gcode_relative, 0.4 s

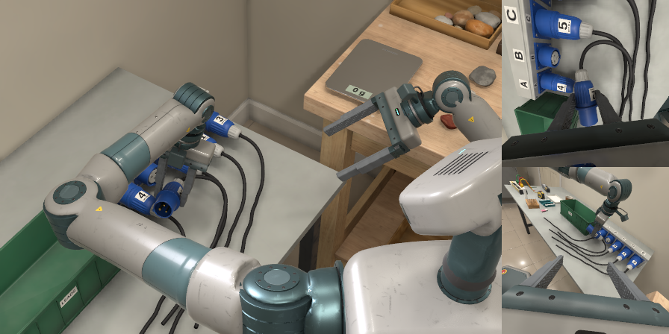R 577 91 960, -6 82 -57, 98 15 10, 108. L 591 448 816, -10 25 -96, -30 -93 -21, 48. Camera -478 281 2072, 68 -1 -74, -2 -100 -1

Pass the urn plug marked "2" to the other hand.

T1 G91 G1 X16.7 Y57.6 Z-31.2 A-3.4 B-8.9 C11.3 S87.5
T2 G91 G1 X-11.1 Y-38.8 Z10.4 A-13.7 B-2.2 C-5.9 S38.1
